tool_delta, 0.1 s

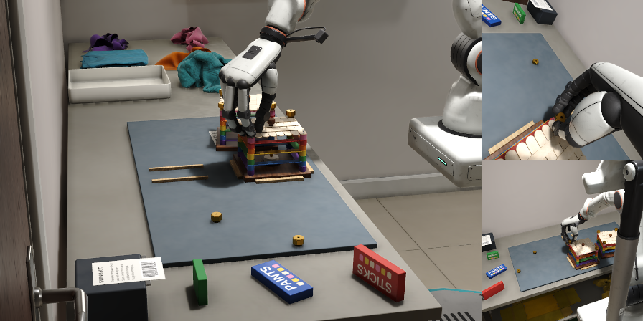R 26 573 1709, 1 100 0, -76 1 -65, 12, tips 19 50 176, 33 80 177, 9 86 178, -14 57 90, -30 56 81. Base. Camera 711, 0 36 93, 100 0 0

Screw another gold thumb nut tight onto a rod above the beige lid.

R500501499499499519488t505515496i499495499m500491497r500500497l501501497 B500500500
